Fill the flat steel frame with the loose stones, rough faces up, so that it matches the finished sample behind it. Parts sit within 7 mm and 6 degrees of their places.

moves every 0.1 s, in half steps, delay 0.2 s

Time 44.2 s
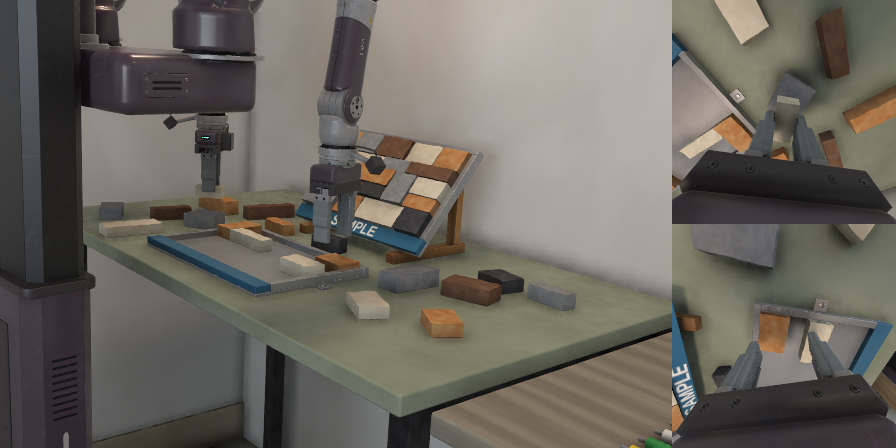C513 R501590606500600499450499413065e503463609 L432586687501600501507499600028e424461672

B489477535
B493486522
hold
hold
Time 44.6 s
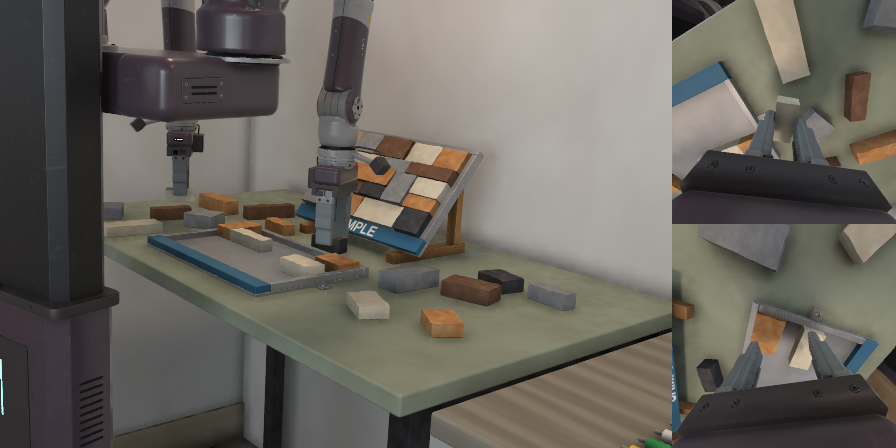C513 R500590603500600500463500407065e502463607 L421586673500600501492499600028e414461658

hold
hold
hold
hold
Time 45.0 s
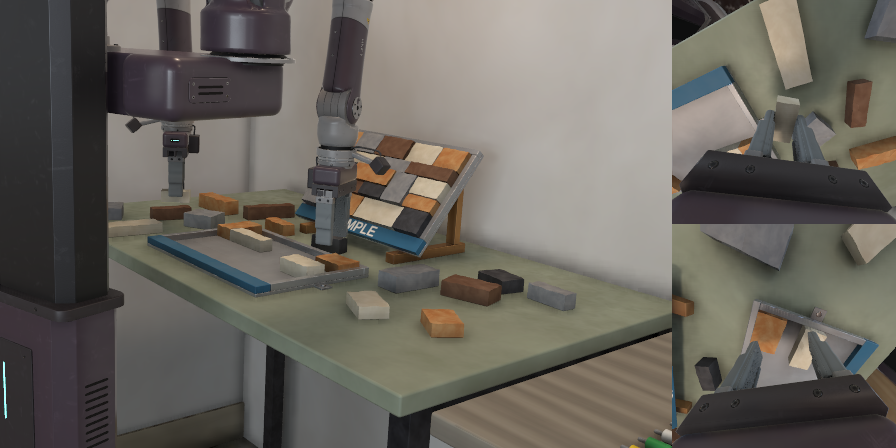C513 R500590604500600499465499406065e502463607 L419587672500600501490500600028e413461657

hold
L500498498
hold
hold
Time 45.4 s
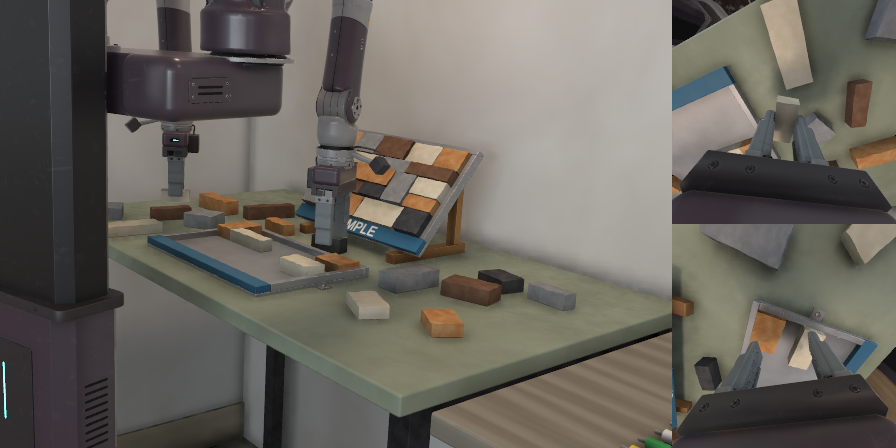C513 R500590604500600500465500406065e502463607 L419586672500600501490499600028e413461657

R524498496500504500500 L511498481500514500500
R550498494500510500500 L523500466500532500500
R580500492500518500500 L535500455500550500500
R602500492500524500500e538502475 L538500451500564500500e543498485
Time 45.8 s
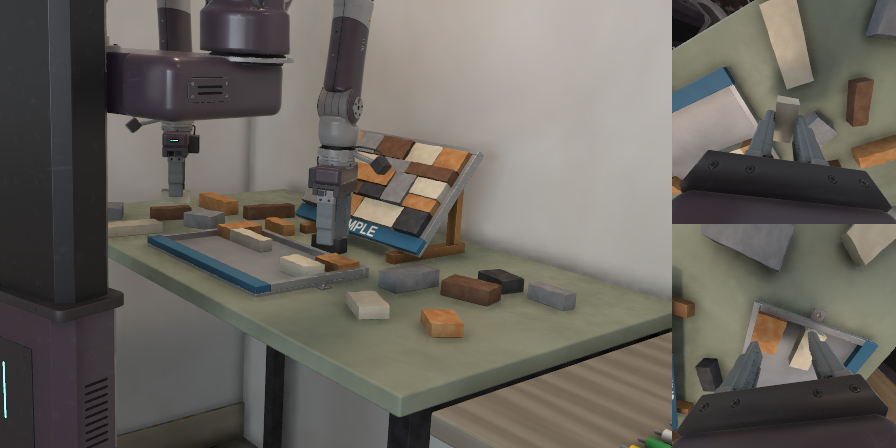C513 R502590604500600499464499407065e504463606 L420587671500600500495500600028e414461656

R616498493502532500500 L540504447500574500500e549502486
R626498492502540500500e542506467 L540508447500578500500e553506484
R627500488500544498500 L538520447500572500500e557518482
R631500488500544498500 L534530449500560500500
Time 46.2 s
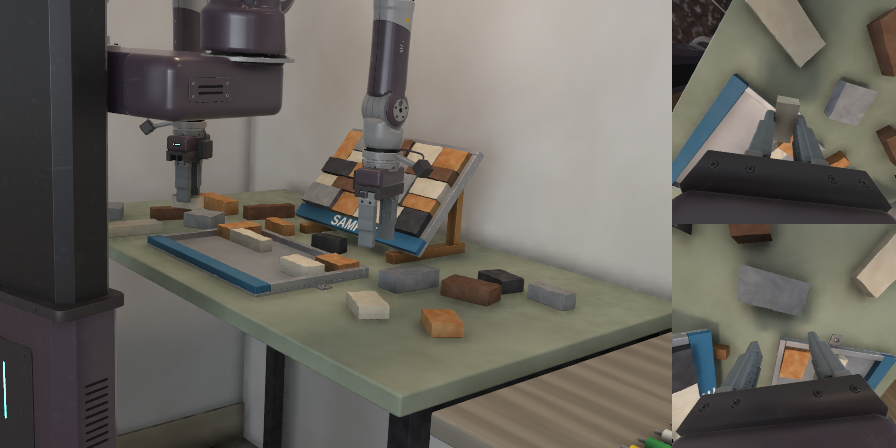C513 R524590603499600499447499415065e518463596 L428587660500600500541500591028e423461652

R632502492500542498500 L523534462500538500500
R628506492500540498500 L510530479500518498500
R614510493500532498500 L501520492
R594514495500524496500 L500508498500502500500
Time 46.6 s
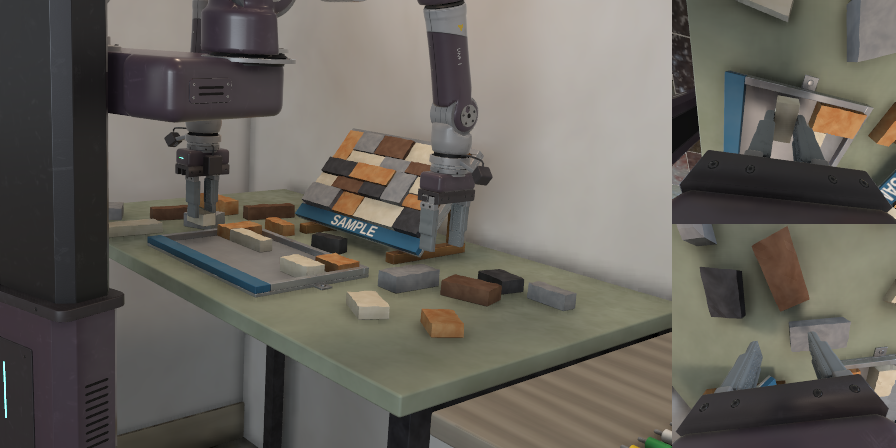C513 R552591601499600500423499437065e531469584 L436593650500600500576500565028e434466648

R566518497500514496500
R540518499502508498500
R518512499
R504506500
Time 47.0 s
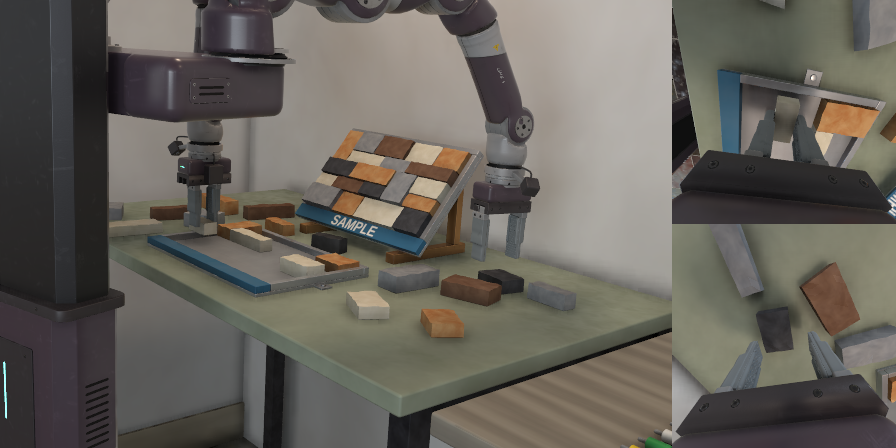C513 R574595600499600499412499453065e537482578 L437597649500600500578500562028e435469648

hold
hold
hold
hold
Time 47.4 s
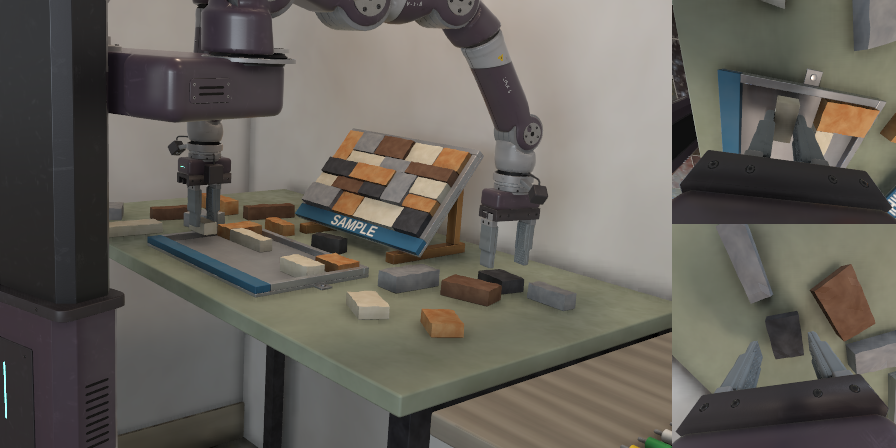C513 R576597600499600500411500454065e537486577 L437596649500600500578500562028e435469648

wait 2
R496498500 L496498500
R494496500 L494500502
L496500500
hold
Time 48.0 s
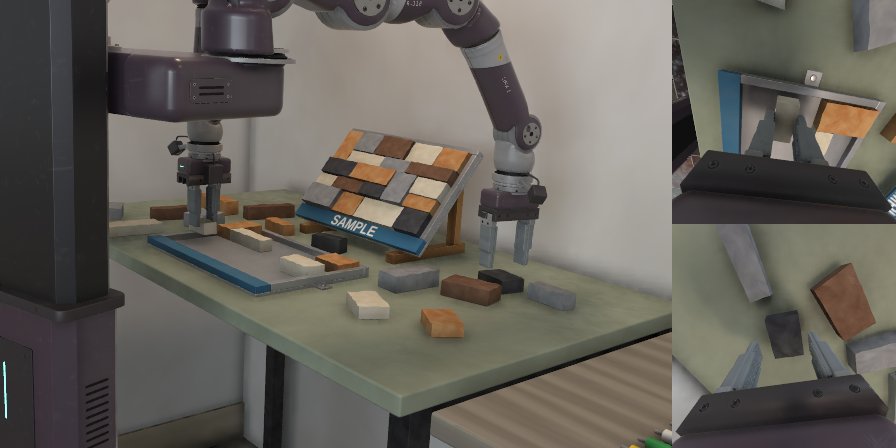C513 R576597600500600500411500454065e537485577 L436596649500600500578500562028e435469648

hold
R498508498 L496502498
R496520498 L494506498
R496524498 L494512498
R498522500 L496516500
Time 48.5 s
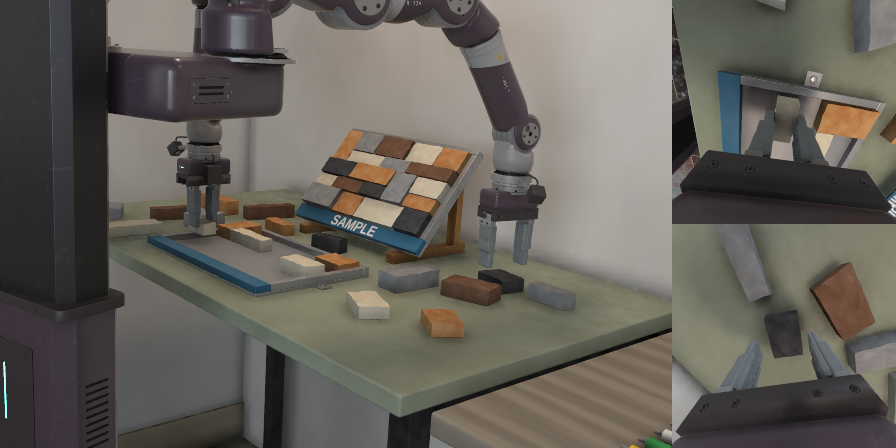C513 R576597600500600500411500454065e537486577 L436597649500600500578500562028e435470648

R496518498 L496514500
R498510500 L496512502
L496508500
L498502500
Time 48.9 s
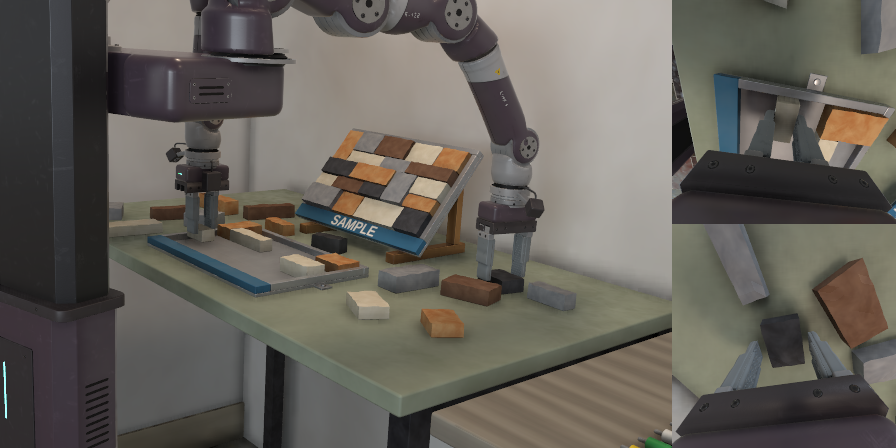C513 R575603600499600500411500454065e537491577 L436600650500600500578500562028e435473649

hold
hold
R498498498500500500470
hold
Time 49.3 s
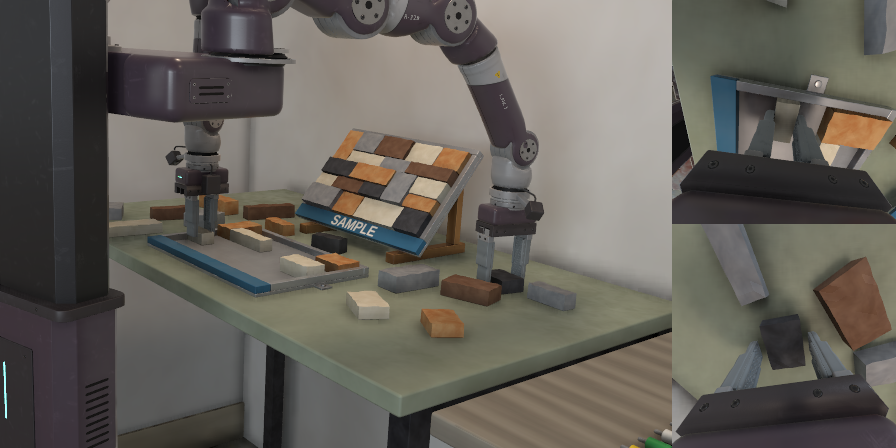C513 R575603600500600500411500454065e537492577 L435602650500600500578500562028e435475649

hold
hold
hold
hold
L498500500502500500515
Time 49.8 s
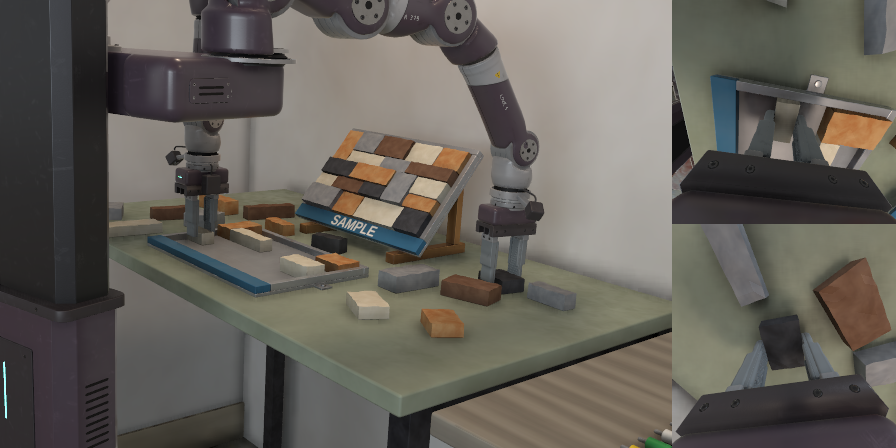C513 R575604600499600500411499454048e537492577 L435602650500600500578500562028e434475649

L498500500502500500508
hold
hold
R494484498 L498486498
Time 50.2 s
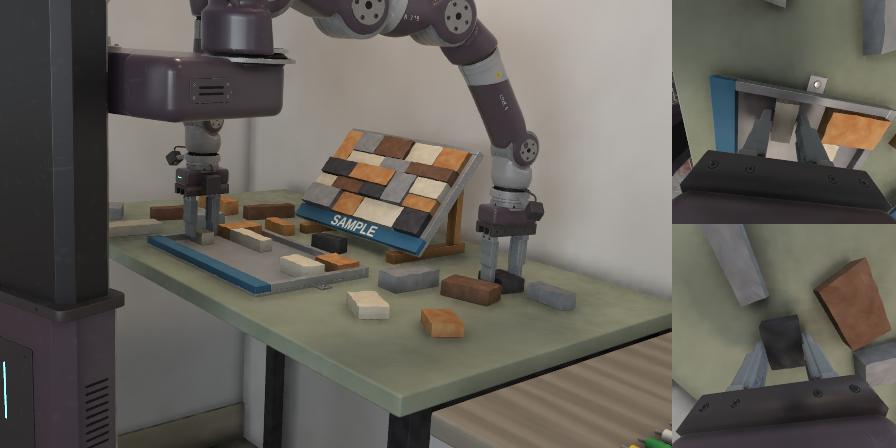C513 R575604600499600500411499454048e537492577 L436602650500600501578499562036e435475649

R490460499 L498464498
R468440496 L480452506500486498529
R431430491498498500500 L451454520498462498500
R397436490498496500500 L432464529498440500500
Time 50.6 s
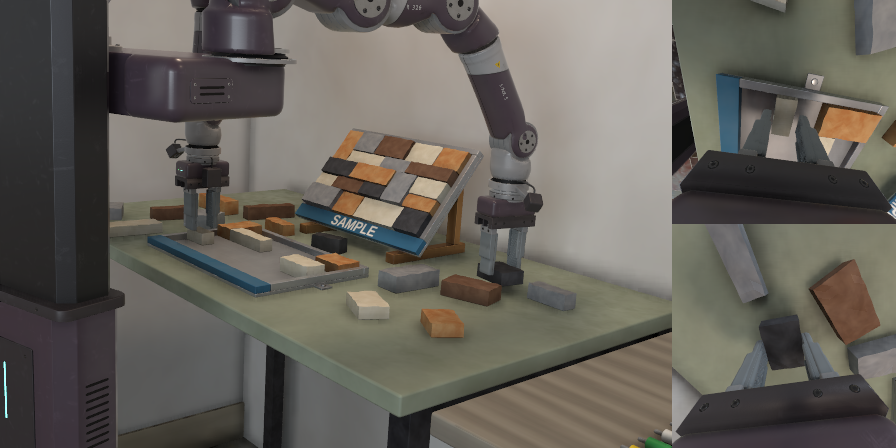C513 R574598600500600500411500454048e537487577 L435597650500600501577499564042e434471649

R371454488498494502500 L426478534500426502500
R362472485500492502500 L430490531500420502500
R360488483500490502500 L436496529500416500500
R362496483498490502500 L438502525500418500500
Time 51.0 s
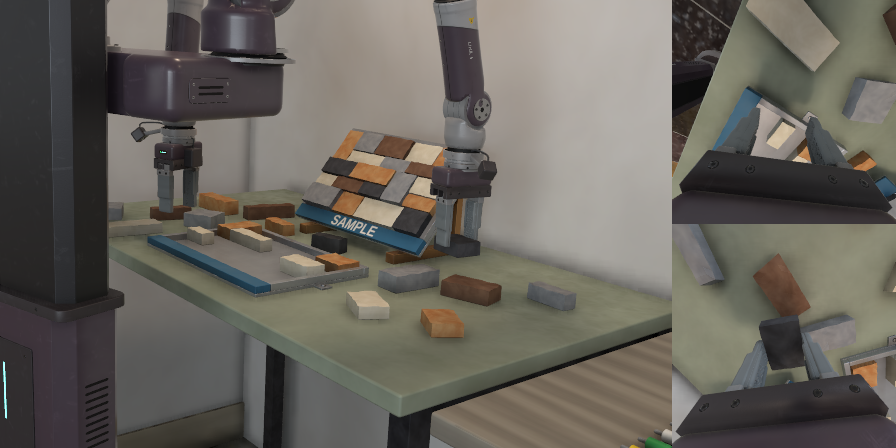C513 R551587597501600500413501451048e532466582 L421590657500600501539499592065e422463654

R368498484498492502500 L440504525500422502500
R368498484498492502500 L440508527500426502500
R362498485500490502500 L436516527500430500500
R360500483500490502500e459504535 L442522523500444500500e448524524
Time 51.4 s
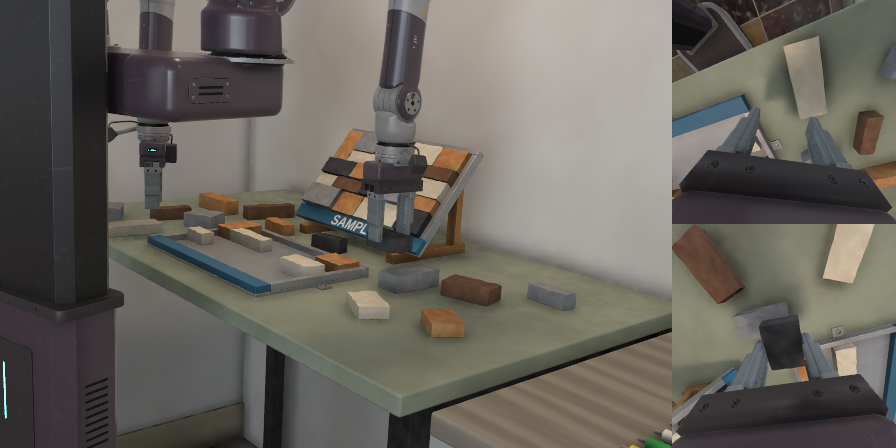C513 R521586594501600500417500445048e521459591 L408591663500600500479500598065e408463659

R358506483500492502500 L459524517502464500500
R364516484500492500500 L477522508502482500500
R384528485 L488514503500492500500
R411534485500496502500
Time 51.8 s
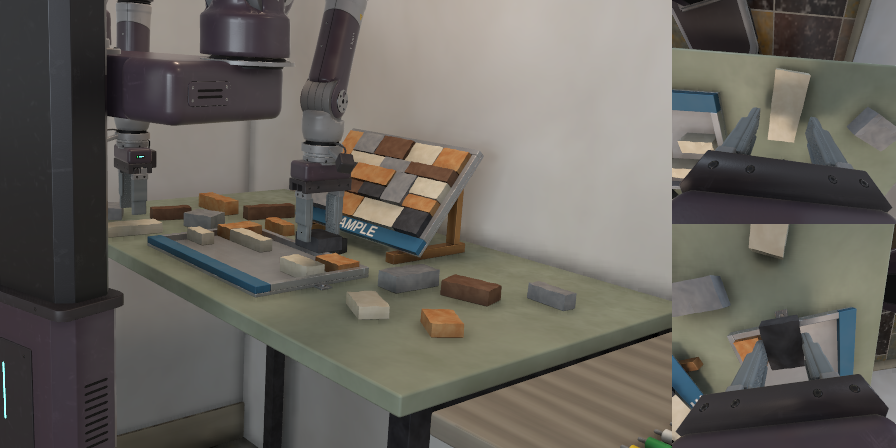C513 R490588591501600500420501439048e501462605 L397596668500600501446500584065e397468663

R445534488
R473528494
R490518495
L502500498
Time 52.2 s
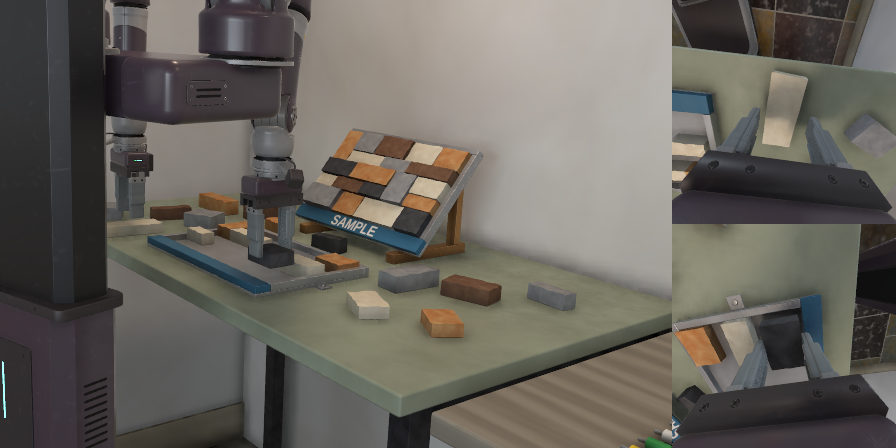C513 R473596589501600500422501437048e476474615 L396597668500600500444500583065e396470664

R500500498
hold
hold
R500498498
Re501496488
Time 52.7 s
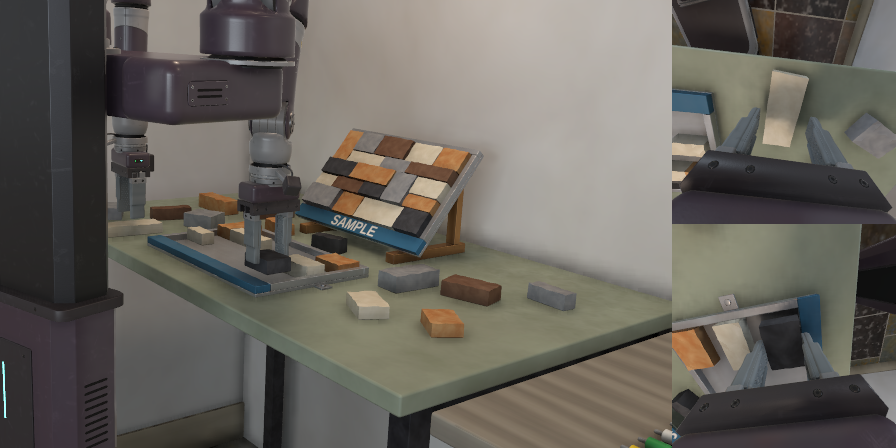C513 R473597589500600500422500437048e476475616 L396597668500600500444500583065e396470664

hold
hold
hold
hold
